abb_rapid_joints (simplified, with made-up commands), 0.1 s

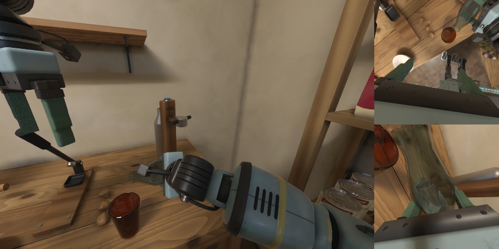R joints 116 -6 -82 87 -134 53 -30, 522 261 126, 48 70 -52, 48 29 83, 71. L joints 40 130 29 110 142 -105 35, 315 348 336, 0 0 -100, 0 -100 0, 110. Torso joints 345. Camera 220 38 426, 86 38 -34, 41 -91 0
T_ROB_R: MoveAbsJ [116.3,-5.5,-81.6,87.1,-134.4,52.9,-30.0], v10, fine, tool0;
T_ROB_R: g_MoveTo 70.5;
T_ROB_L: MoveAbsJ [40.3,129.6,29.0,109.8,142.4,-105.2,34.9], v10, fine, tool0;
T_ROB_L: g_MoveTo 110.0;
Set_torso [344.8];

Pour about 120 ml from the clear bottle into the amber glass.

T_ROB_R: MoveAbsJ [118.3,-6.4,-84.8,88.3,-137.8,54.3,-32.9], v150, fine, tool0;
T_ROB_R: g_MoveTo 60.6;
